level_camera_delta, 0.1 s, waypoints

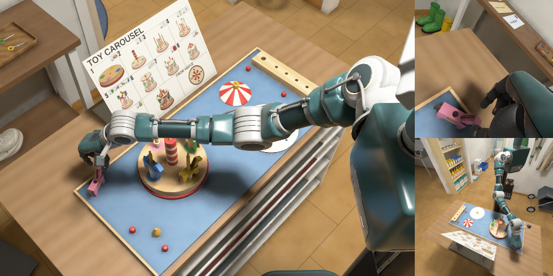R -310 1091 653, -2 100 -8, -94 1 35, 16, tips 15 25 124, 15 69 126, 6 44 74, -10 40 66, -22 39 59. Base. Camera 1193, 1 83 56, 100 -1 0

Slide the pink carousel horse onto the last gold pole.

R498526498500500500499t500500500i500500500m500499499r500500499l500500499 B500500500
